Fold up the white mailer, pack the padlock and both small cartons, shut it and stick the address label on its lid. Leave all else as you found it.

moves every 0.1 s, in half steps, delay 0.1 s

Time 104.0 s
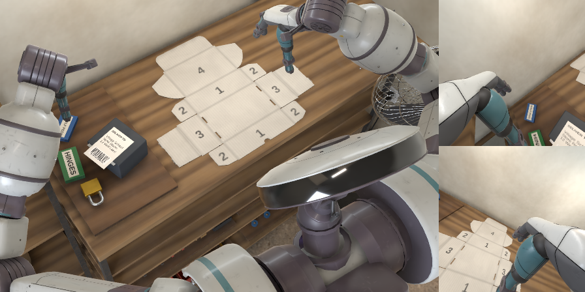C557 R550756486501600500449501586119t521486652i530630654m506630655e663759458 L413763447500600500551500414119t521513652i530370654m506370654e405765327

hold
R500502500 L500502500
Re504494495 L500504500e502496496
R500504500e509488491 L500504500e504490491
Re512480486 Le506480487
Re515476483 Le508478484
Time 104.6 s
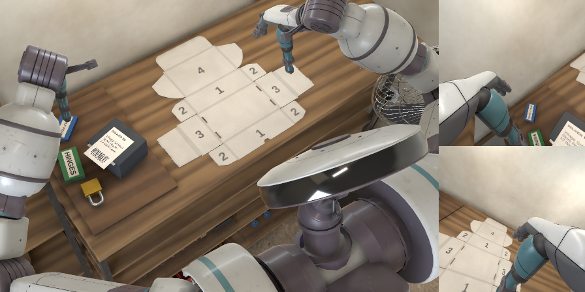C557 R550756486501600500449501586119t521486652i530630654m506630655e664758457 L413763448500600500551500414119t521513652i530370654m506370654e405764326

R500504500e516470481 L500504500e509472482
Re518466477 Le511470478
Re519462476 Le513466478
Re517460475 Le515464478
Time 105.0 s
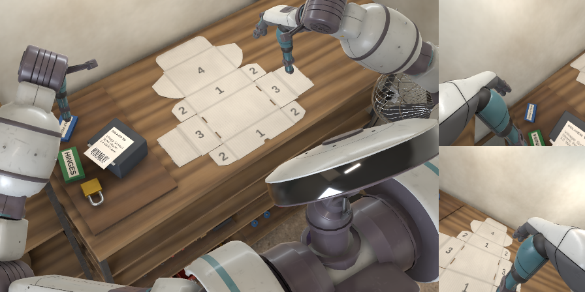C557 R550757486501600500449501586119t521486652i530630654m506630655e667752453 L414763447500600500551500414119t521513652i530370654m506370654e407758323

Re516462477 Le514464480
R500502500e513466478 L500502500e515466483
R500500500e511470478 Le514470485
R500498500e509474482 L500498500e513474486
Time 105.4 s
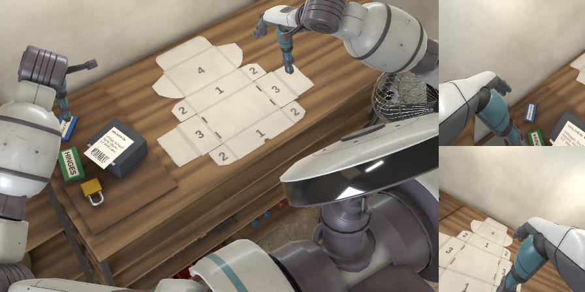C557 R550757486501600500449501586119t521486652i530630654m506630655e670744448 L414763447500600500551500414119t521513652i530370654m506370654e410751319

R500498500e506480487 L500500500e509480491
Re504488493 L500498500e505488494
R500498500
hold
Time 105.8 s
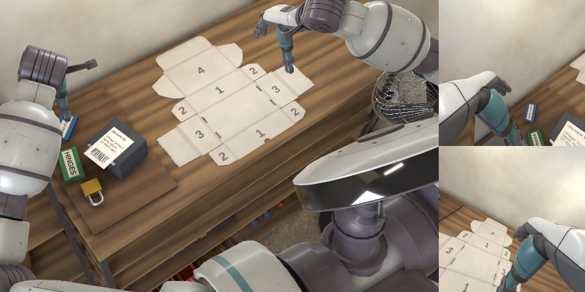C557 R550756486501600500449501586119t521486652i530630654m506630655e671740446 L414763447501600500551500414119t521513652i530370654m506370654e412747317

hold
hold
hold
L502498501
